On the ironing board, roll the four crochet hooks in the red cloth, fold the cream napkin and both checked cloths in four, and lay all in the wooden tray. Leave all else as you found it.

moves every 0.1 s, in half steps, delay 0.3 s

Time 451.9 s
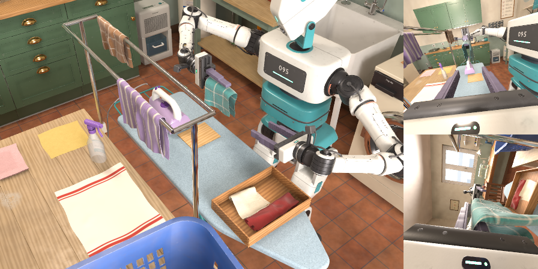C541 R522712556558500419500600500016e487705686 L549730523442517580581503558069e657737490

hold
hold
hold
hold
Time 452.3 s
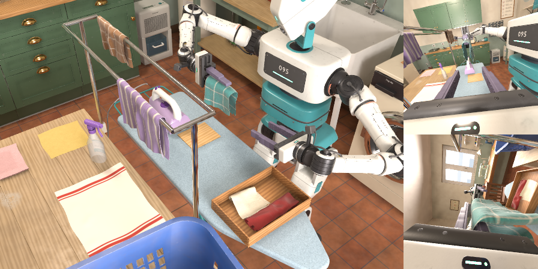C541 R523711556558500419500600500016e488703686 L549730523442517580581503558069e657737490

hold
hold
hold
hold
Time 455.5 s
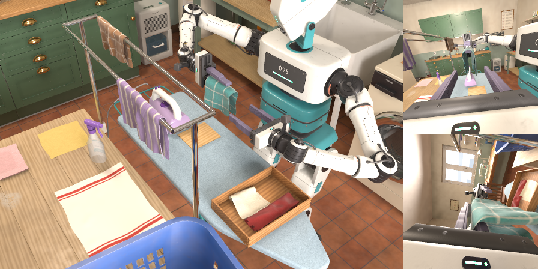C541 R523711556558500419500600500016e488703686 L531727544442504582582500558082e644744489

L471500542502498502500
L480500529502498502500
L489500517
hold
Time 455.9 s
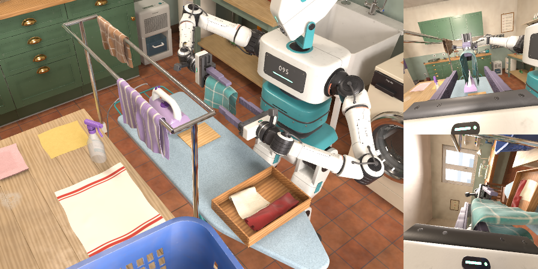C541 R523711556558500419500600500016e488703686 L523727555442501582582500558082e634747490

L500500502
L500500500500500500473
hold
hold
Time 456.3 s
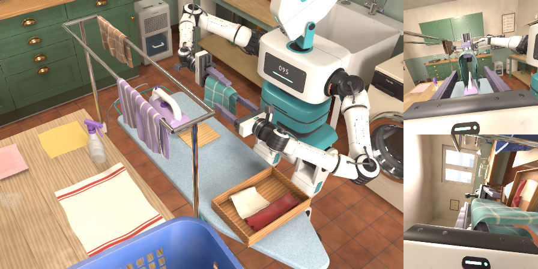C541 R523711556559500419500600500016e488703686 L521727559442500581581500558082e631748490

hold
hold
hold
L500502500500500500480
hold
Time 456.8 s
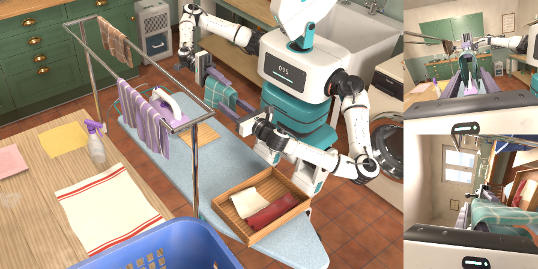C541 R523711556559500419500600500016e488703686 L521727559442500581581500558055e631748490

L500500500
hold
L500500500500500500490
L500500500500500500490
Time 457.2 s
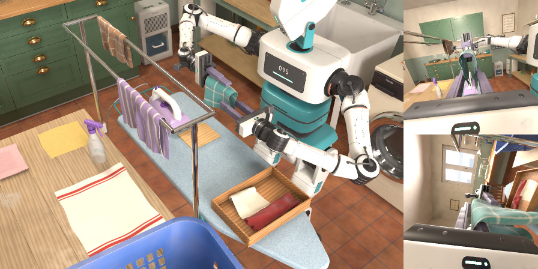C541 R523711556559500419500600500016e488703686 L521728559442500581581500558035e631748490

L500500500500500500490
L500500500500500500490
L500500500500500500490
hold
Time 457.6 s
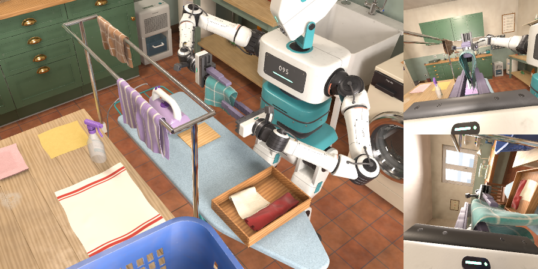C541 R523711556559500419500600500016e488703686 L521728559442500581581500558025e631748490

hold
L500500500500500500503
L500500500500500500492
L500500500500500500491
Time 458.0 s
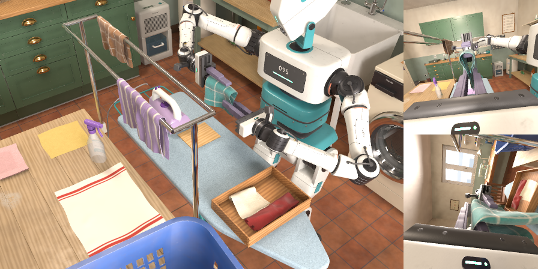C541 R523711556559500419500600500016e488703686 L521728559442500581581500558015e631748490

L500500500500500500491
L500500500500500500491
L500500500500500500495
hold
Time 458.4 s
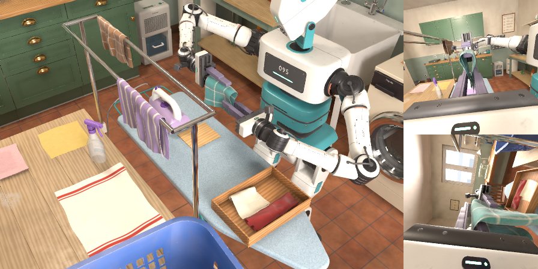C541 R523711556559500419500600500016e488703686 L521728559442500581581500558017e631748490

hold
hold
hold
hold
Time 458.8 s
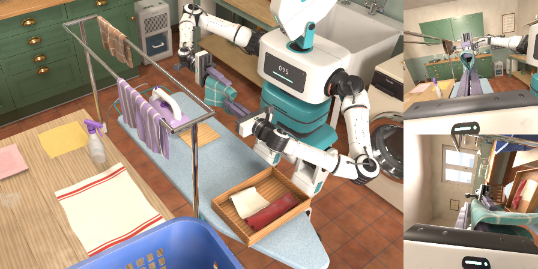C541 R522711556558500419500600500016e488703686 L521727559442500581581500558003e631748490

hold
hold
hold
hold
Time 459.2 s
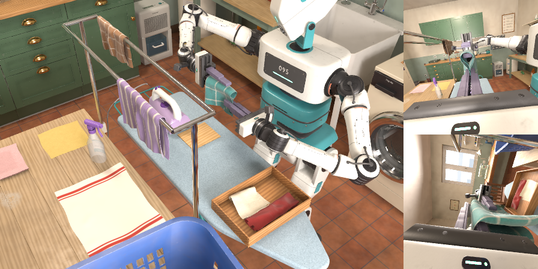C541 R523711556558500419500600500016e488703686 L521727559442500581581500558003e631748490

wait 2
R496500506
R491500511500500500506
R484498523e511492519
R478498533500500500507e516488527
R469498542e520492533
R465498548e521502538
R464498550
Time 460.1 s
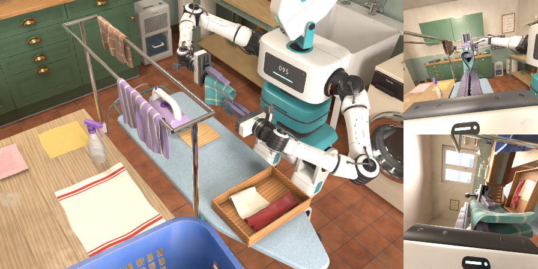C541 R521711559558500419500600500022e489703688 L521727559442500581581500558003e631748490

R467500548
R467502546
R467502546500500500503
R471500542
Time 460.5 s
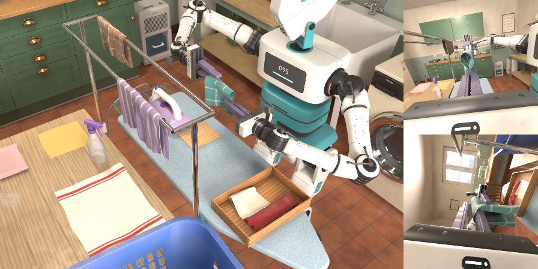C541 R513711569558500419500600500023e494703696 L521728559442500581581500558003e631748490

R475500536
R482500525
R489500513
R496500506
